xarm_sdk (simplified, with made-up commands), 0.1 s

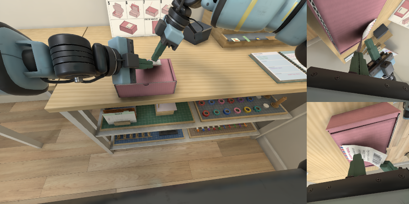R 621 -59 908, 1 47 -88, -100 1 -1, 0. L 554 -29 927, 49 -73 -47, 67 -2 74, 0. Base. Camera 228 -8 1162, 59 -7 -80, -11 -99 0
right.set_servo_cartesian([620.8, -59.1, 908.3, -179.5, 28.1, -90.4])
right.set_gripper_position(0)
left.set_servo_cartesian([554.3, -28.6, 926.8, 122.4, 28.8, 50.8])
left.set_gripper_position(0)
base.move(0.0, 0.0, 0.0)

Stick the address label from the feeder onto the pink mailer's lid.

right.set_servo_cartesian([618.5, -44.4, 892.3, -179.5, 28.2, -90.4])
right.set_gripper_position(4)
left.set_servo_cartesian([548.3, -28.3, 911.3, 122.3, 29.0, 50.8])
left.set_gripper_position(2)
